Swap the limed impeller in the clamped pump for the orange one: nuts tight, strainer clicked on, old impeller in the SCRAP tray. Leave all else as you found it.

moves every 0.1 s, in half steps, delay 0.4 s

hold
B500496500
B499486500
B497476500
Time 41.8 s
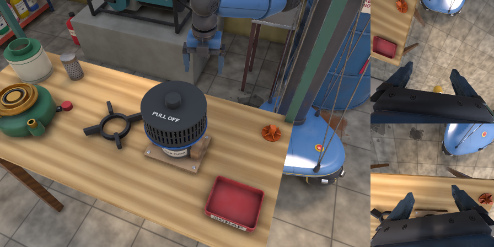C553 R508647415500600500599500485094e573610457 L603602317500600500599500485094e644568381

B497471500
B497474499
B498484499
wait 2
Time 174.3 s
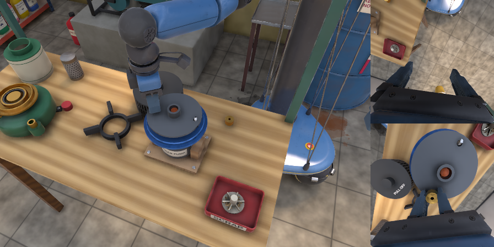C553 R473633367500600500524500403027e528587425 L590597320500600500599500485094e632563384

R501496501501614501500
R501496501500612500500
R500496503500612500500
R500496503500612500500
R501496501500612500500
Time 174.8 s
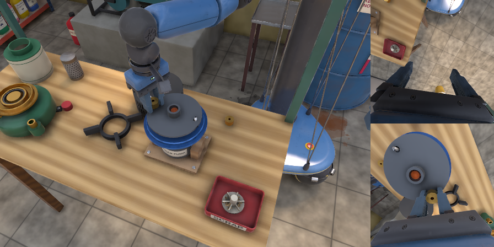C553 R473634368500600500419500441027e529587425 L590597320500600500599500485094e632563384

R501496501500606500510
R501496501500566500509
R500496503500524500500
hold
hold
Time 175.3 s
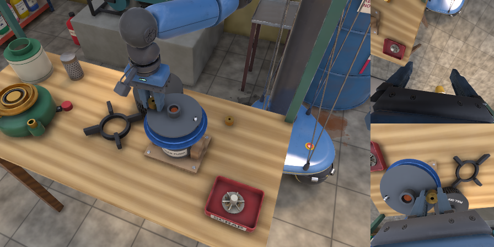C553 R473634368500600500409500541027e529587425 L590597320500600500599500485094e632563384

R501498501
R501500501500492500500
R500500500501452499500
R500500500501410499500
R500500500500390500500
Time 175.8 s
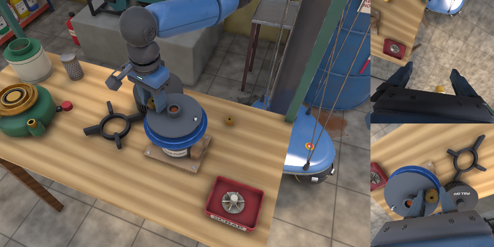C553 R473633368500600500419500558037e529587425 L590597320500600500599500485094e632563384

R501500501500386500500
R501498501500386500500
R501498501500388500500
R500500500500388500500
R500500500500388500500
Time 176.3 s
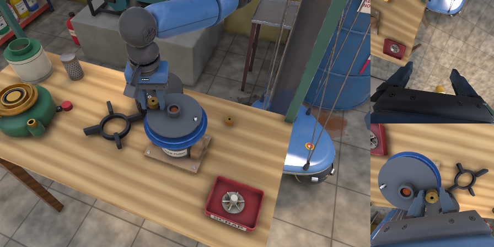C553 R473633368500600500400500495036e528587424 L590597320500600500599500485094e632563384

R500498500501388499500
R500498500501386499500
R500498500500386500500
R501500501500388500500
R501500501500388500500
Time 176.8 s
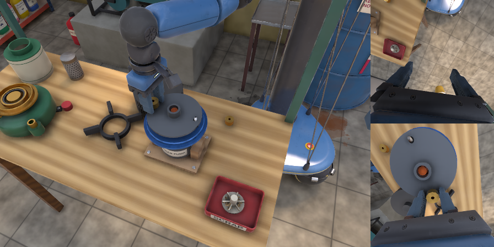C553 R473633368499600500447500415036e529587425 L590597320500600500599500485094e632563384

R500498500501388499500
R500498500501388499500
R500498500500386500500
R501500501500386500500
R501500501500388500500
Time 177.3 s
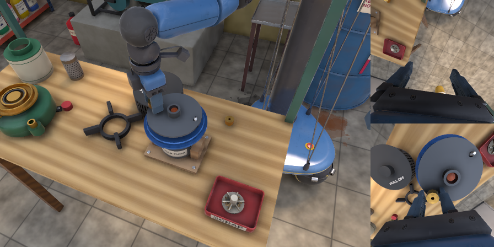C553 R474633368499600500558501418036e529587425 L590597320500600500599500485094e632563384

R500498500500388500500
R500498500500386500500
R500498500501386499500
R500500500501388499500
R500500500500388500500
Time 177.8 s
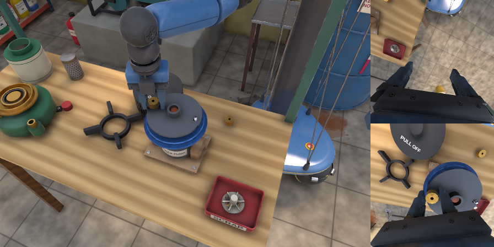C553 R474633368500600500599500511036e529587425 L590597320500600500599500485094e632563384

R501500501500386500500
R501498501500386500500
R500498500500388500500
R499498501500388500500
R499500501500394500464
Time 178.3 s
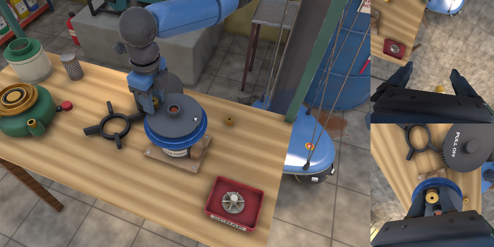C553 R473633368500600501538500593036e528587424 L590597320500600500599500485094e632563384

R501500501500434500500
hold
R500498500
R500498500500500500500
hold
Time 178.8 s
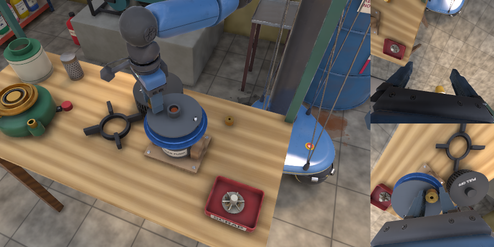C553 R473633368499600500442499582036e529587424 L590597320500600500599500485094e632563384

hold
hold
R499498501500546500500
R499498501500592500500
R499498501500610500500
R499498501500612500500
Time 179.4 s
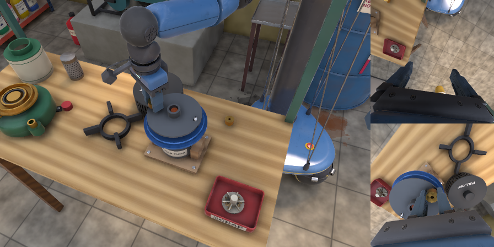C553 R474633368499600500439499579026e529587425 L590597320500600500599500485094e632563384

R499498501500610500500
R499498501500610500500
R499498504500610500500
R499498504500608500500
R499498504500598500500
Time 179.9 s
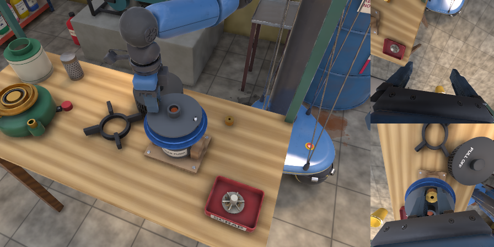C553 R474633367500600500520500598026e529587424 L590597320500600500599500485094e632563384

R499498504500586500500
R499498504500580500500
R500498506501578501500
R500498506501576501500
R500498506501576501500
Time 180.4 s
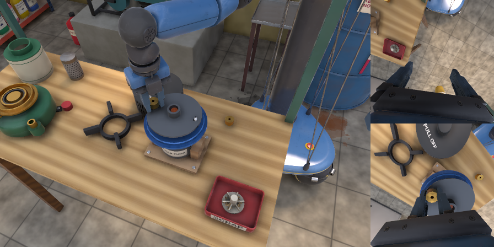C553 R474633367500600500592500539026e528586424 L590597320500600500599500485094e632563384

R500498506501578501500
R502498504501578501500
R502498504501578501500
R502498504501576501500
R503498506501576501500
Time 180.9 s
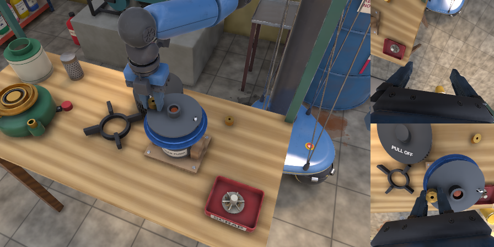C553 R473633367500600500595500467026e528586424 L590597320500600500599500485094e632563384

R503498506501578501500
R503498506501578501500
R503498506501576501500
R503498503501576501500
R503498503501580501500
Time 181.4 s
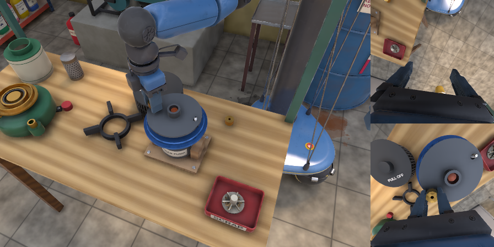C553 R473633367500600500549500413026e528586424 L590597320500600500599500485094e632563384

R503498503500580500500
R500498500500490500500
hold
hold
hold
